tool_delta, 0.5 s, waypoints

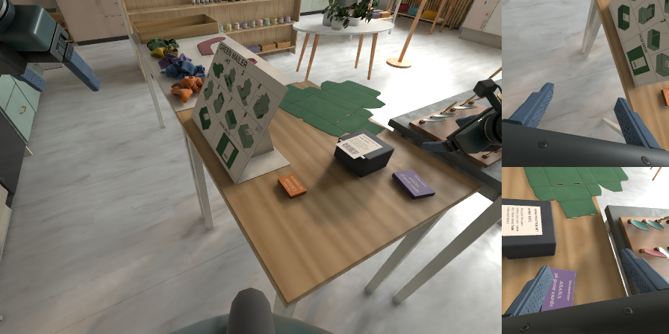R 479 358 499, -1 66 75, 81 -43 39, 92. L -302 174 387, 1 86 51, 100 -1 -1, 81. Base. Head 0 43. Camera 531, 0 68 73, 100 0 0

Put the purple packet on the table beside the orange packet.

R412425540526467551500 L500500501
